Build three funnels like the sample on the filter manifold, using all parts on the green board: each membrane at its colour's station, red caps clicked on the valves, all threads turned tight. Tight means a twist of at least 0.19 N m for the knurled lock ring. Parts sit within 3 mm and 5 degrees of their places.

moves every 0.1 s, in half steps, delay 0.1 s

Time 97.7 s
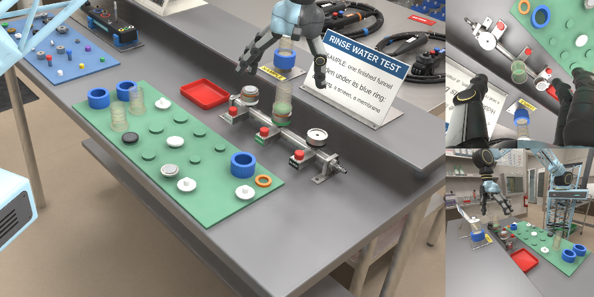C537 R541645515495600501402495519146t500415679i530614665m500584680r470614665e485526428

hold
hold
R497510490500498500500t500502499m500497500
R493520479500494500500t500506499m500493500
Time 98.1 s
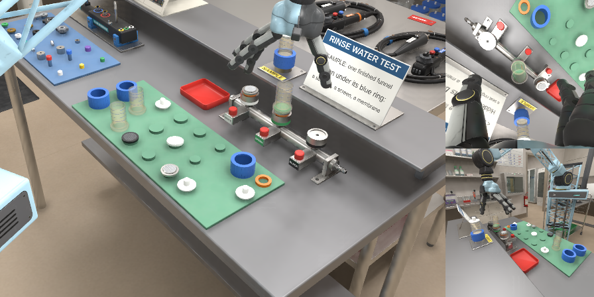C537 R541645515495600501402495519152t500408677i530624657m500590678r470624657e485526428

R487534455501486497500t500509499m500490500
R483540434501480497500t500510499m500490499
R477542410501472497500t500510500m500490500
R472538397500466500500t500508500m500490500
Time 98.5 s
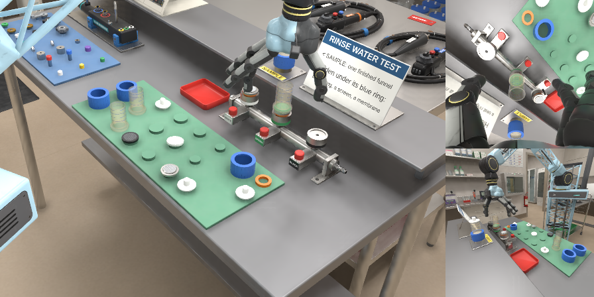C537 R538652505496600501400496509136t500419676i530624657m500578678r470625657e485524423

R469536387500462500500t500507500m500489500
R468538388499462498500t500506500m500489500
R472548401499468498500t500507500m500489500
R477556419500474500500t500507500m500489500
